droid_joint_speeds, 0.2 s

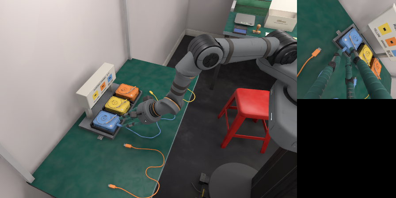R joints 32 -68 76 90 52 -42 88, 717 157 91, 74 5 -68, 67 5 74, 31. Torso joints 857. Camera 373 676 880, 27 -64 -72, -92 -39 -1

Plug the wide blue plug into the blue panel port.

[0.99, -0.66, -0.19, 0.53, -1.10, -0.33, 0.62, 0.76, -0.001]
